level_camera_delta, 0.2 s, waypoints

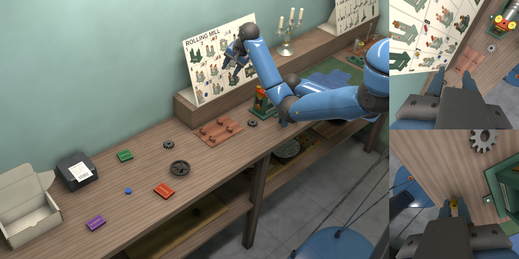R 415 1189 1378, 0 100 0, -36 0 93, 19. L 154 907 1383, -23 92 31, 80 36 -48, 44. Base. Camera 1224, 1 67 74, 100 -1 0

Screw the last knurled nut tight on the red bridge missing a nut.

R498459511500501500481 L500500500 B500500500
